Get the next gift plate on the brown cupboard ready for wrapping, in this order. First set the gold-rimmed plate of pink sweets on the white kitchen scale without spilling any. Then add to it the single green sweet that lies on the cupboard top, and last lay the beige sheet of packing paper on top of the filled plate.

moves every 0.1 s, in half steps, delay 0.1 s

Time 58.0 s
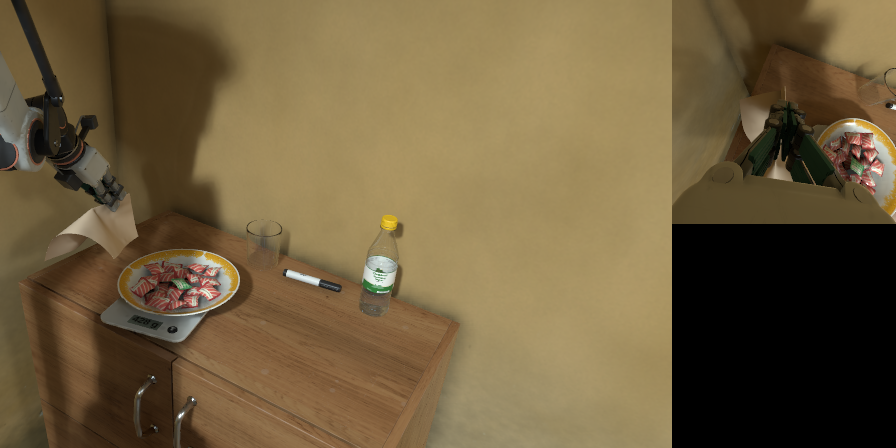C528 R398628495522579557593500464001e394495383

hold
R521482490500502500500
R545468481
R571470467500504500500
R591480458500506500500
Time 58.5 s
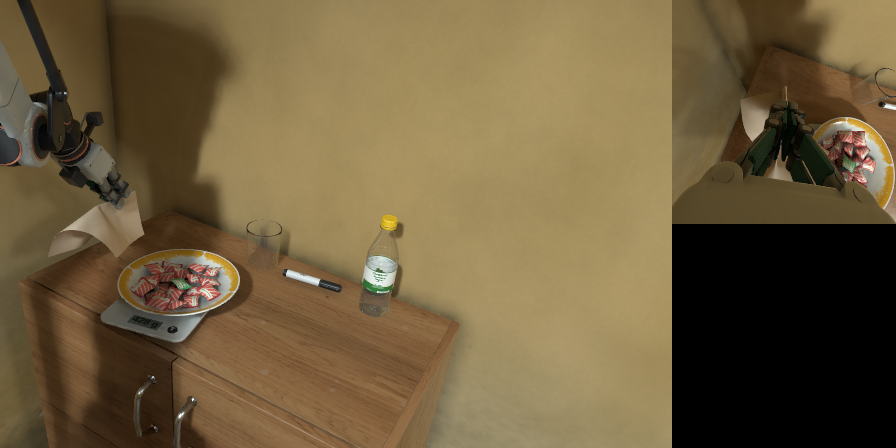C528 R403624493522579557593500464001e396492381

R597490455500504500500
R598496454500504500500
R597498453500506500500
R597498453
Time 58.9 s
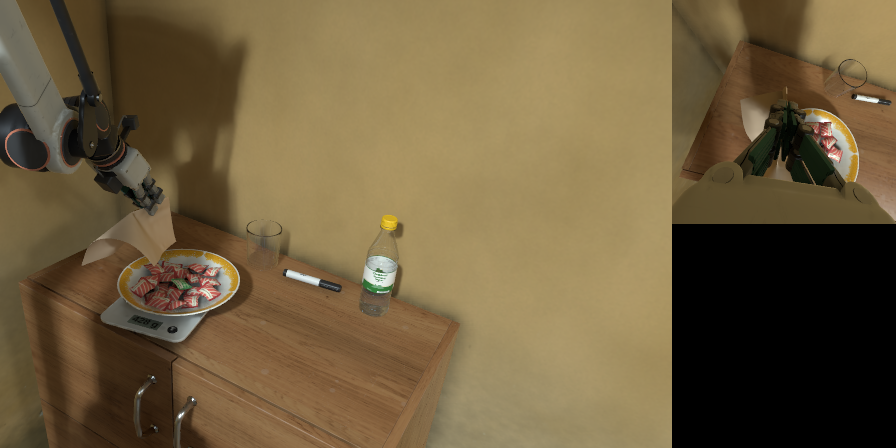C528 R424622484524579556592501461001e406487376

R597498453500504497500
R597498453499506499500
R592500454500506500500
R582506458500506500500
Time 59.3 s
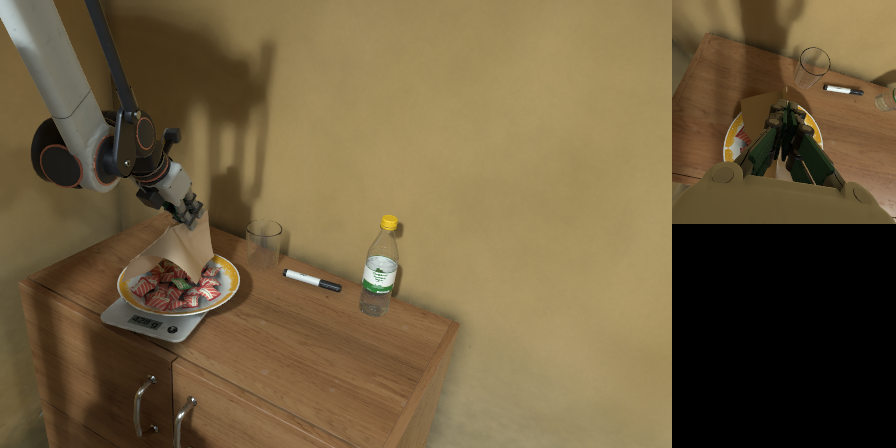C528 R446622473526579555591500457001e416485372

R548530475
R509552494
R474552511
R457542517
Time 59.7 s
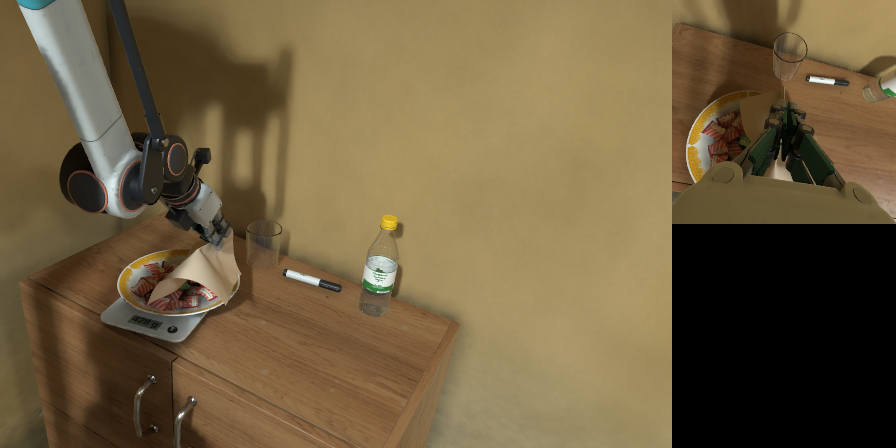C528 R457629468527579555589501455001e423490375

R456534518
R460534517500500500500
R472532511
R483528506
